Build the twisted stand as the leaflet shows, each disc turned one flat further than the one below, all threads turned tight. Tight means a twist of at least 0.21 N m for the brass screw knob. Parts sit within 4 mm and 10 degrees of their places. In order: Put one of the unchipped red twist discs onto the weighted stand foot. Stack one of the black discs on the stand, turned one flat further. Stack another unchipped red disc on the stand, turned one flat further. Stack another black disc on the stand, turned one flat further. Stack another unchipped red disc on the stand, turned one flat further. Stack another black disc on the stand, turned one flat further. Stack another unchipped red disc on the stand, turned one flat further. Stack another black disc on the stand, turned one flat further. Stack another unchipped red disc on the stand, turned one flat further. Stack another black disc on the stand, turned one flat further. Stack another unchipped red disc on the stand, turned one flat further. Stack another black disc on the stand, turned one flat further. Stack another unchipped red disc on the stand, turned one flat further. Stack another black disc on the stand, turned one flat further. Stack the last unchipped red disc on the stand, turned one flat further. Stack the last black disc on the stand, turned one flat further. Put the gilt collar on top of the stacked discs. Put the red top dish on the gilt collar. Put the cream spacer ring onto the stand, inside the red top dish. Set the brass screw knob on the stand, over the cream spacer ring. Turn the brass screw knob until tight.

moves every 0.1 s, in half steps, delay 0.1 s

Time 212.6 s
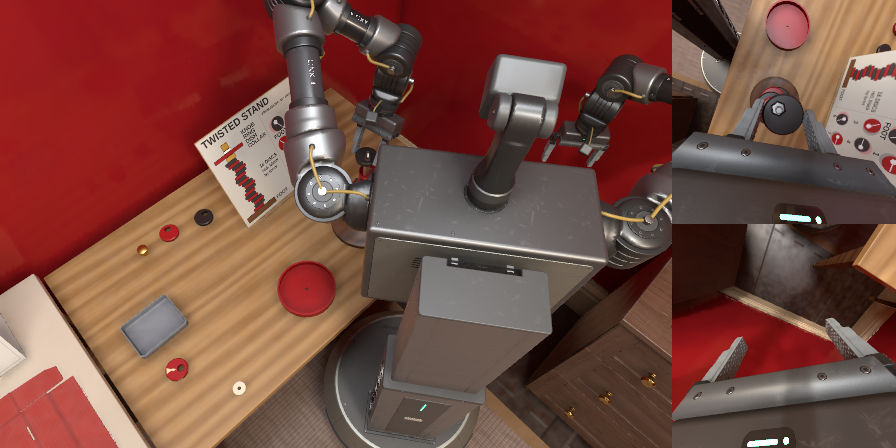C559 R658757455500600500401500516110e695665413 L518730436475591468421500562055e482633456

L500544500493500505500
L500536500488500510500
L500522500484500513500
L500514500484500513500
L502510500488500510500
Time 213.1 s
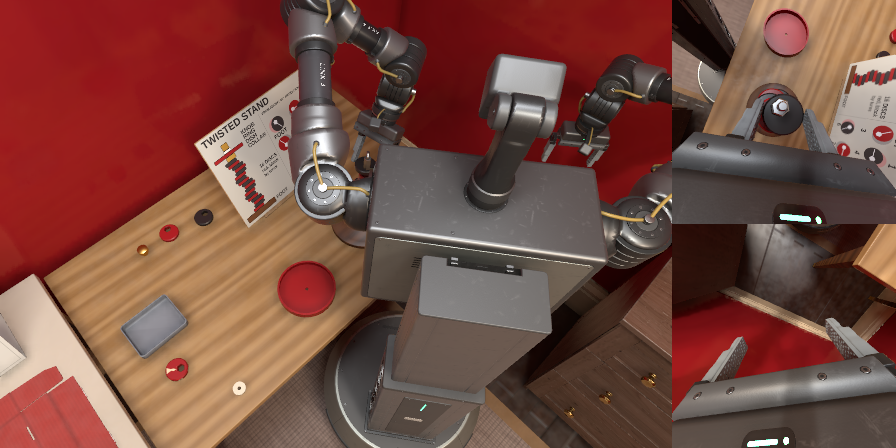C559 R658757455500600500401500516110e695665413 L518738436467585458421500562055e490640460

L500510500491500508500
L500510500495500505521
L500508500
hold
L500500500500500500500
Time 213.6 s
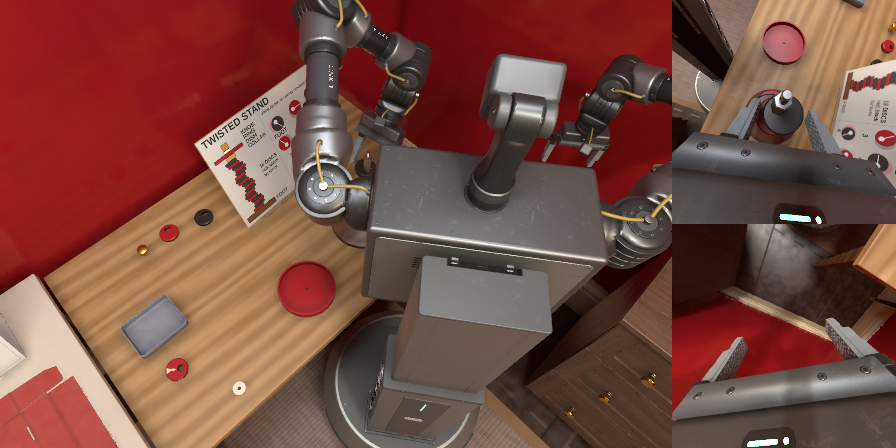C559 R658757455500600500401500516110e695665413 L518740436464581454421500562076e494643461

hold
hold
L505490505
L508480511
L512466522500504500500
L508458533500510500500
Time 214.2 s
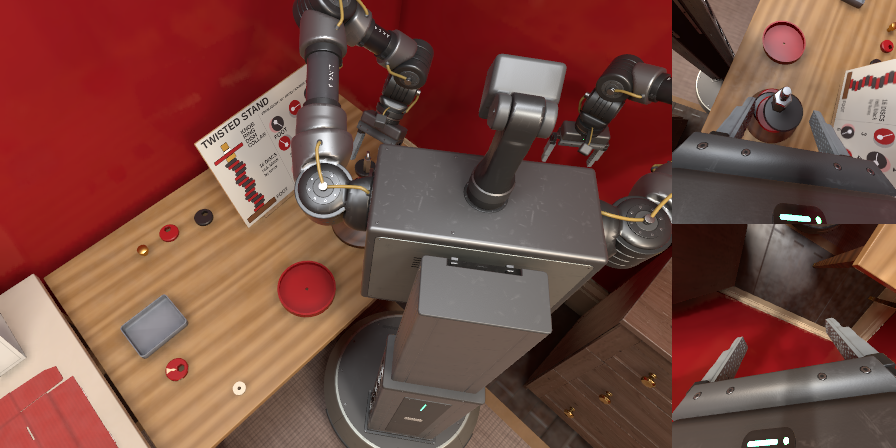C559 R658757455500600500401500516110e695665413 L519737437464581454421500562076e496640460

L497456551500524500500
L479458569502536500500
L459464580502550500500e540450473
L440470586502560500500e532452472
L427476582502568500500
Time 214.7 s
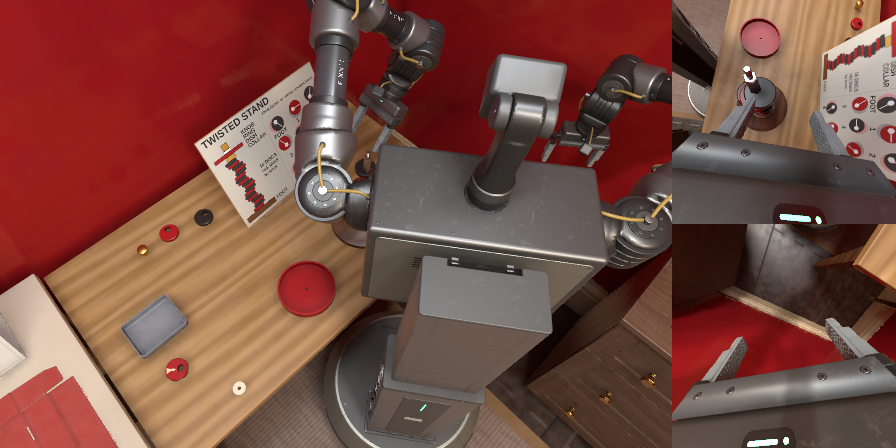C559 R659757455500600500401500516110e695665413 L514727453453582467443500582076e504628454

L420480575502570500500
L416484567500572500500
L416488565500574500500
L417492569502574500500e444472481
L419494571502572500500e425482487
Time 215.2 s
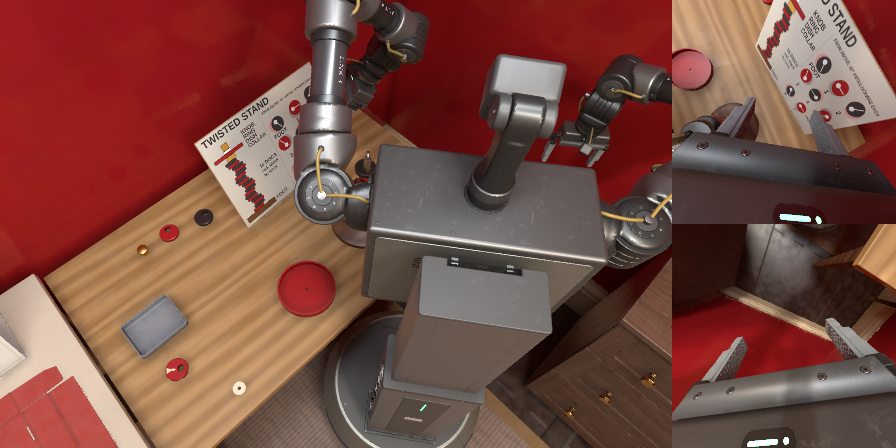C559 R658757455500600500401500516110e695665413 L494723472443582501502501600076e495620449

L423496572502568500500e401500493
L425498574502564500500e385514493
L436502566502552500500e397520491
L451502555502536500500e417520492
L468500538502520500500e448518495
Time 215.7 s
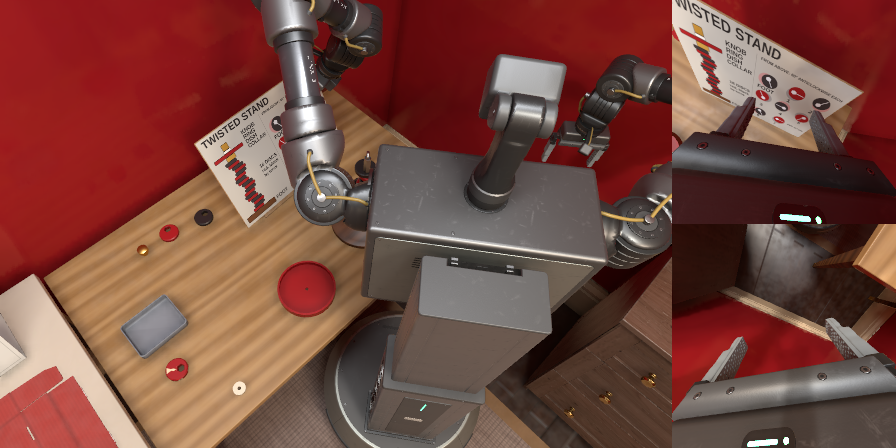C559 R658757455500600500401500516110e695665413 L476722489452583529552500585076e471622447

L482500523e471512497
L492500512e490506500
Le498504502
L498500500500500500500
hold
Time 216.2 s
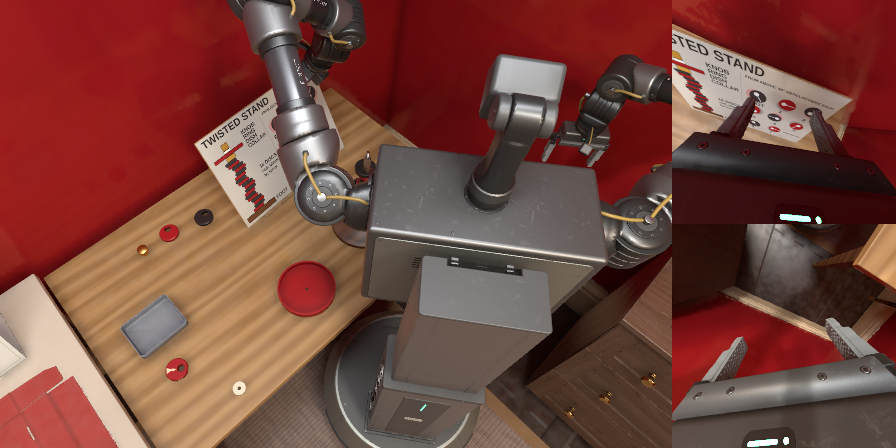C559 R658757455500600500401500516110e695665413 L472722494454582533557500582076e467624447

hold
B497500503
B486500511
B472499522
B459499533
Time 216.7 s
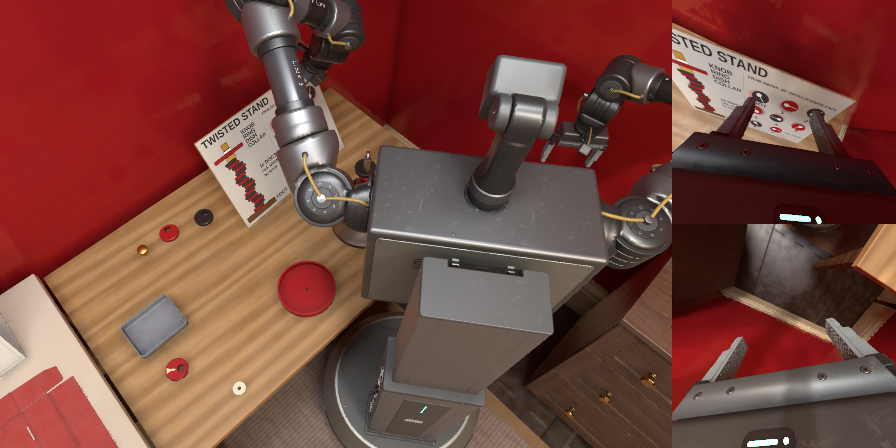C559 R656758454500600499401500514110e692665412 L469723490453583531555501583076e463624438

R494492491 L493494485 B450498540
R495494493 B443498545
L499498496 B440497547
B442498544
B448498540
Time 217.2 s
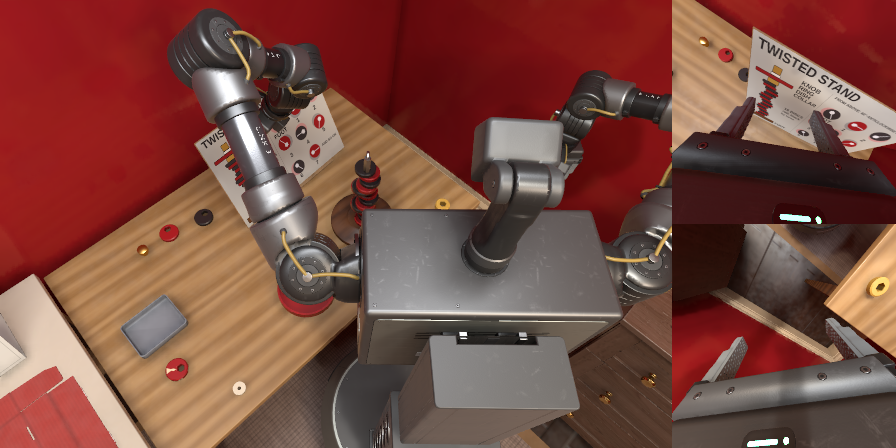C559 R633757439500600500400500497110e676665403 L443722442449583523541500591076e446624391

B458499533
B470499524
R503504506 L501504508 B484500512
L504504511
hold
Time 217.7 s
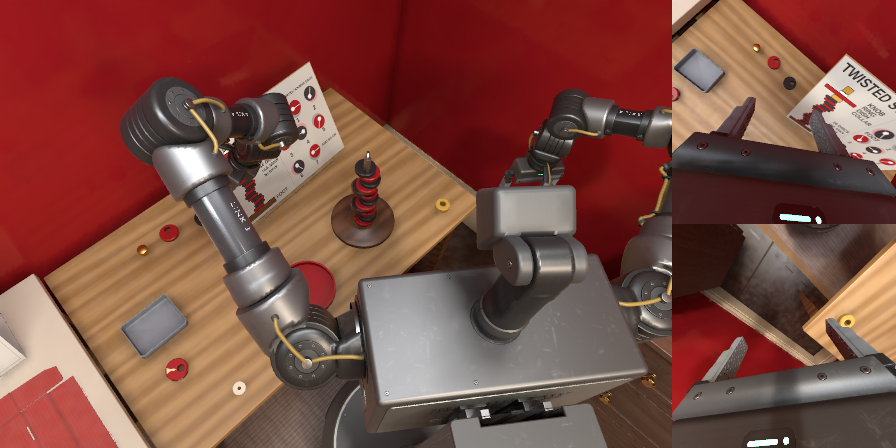C559 R623757428500600500401500488110e670665398 L433722414447582519533499594076e441624368

hold
hold
hold
hold
hold
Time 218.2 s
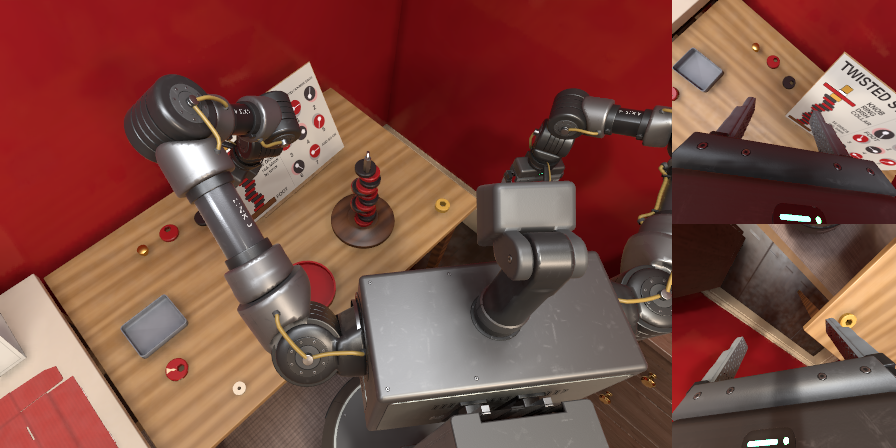C559 R623757428500600500401500488110e670665398 L433722415447582519533500594076e441624369

hold
L500500500
hold
hold
L504494499
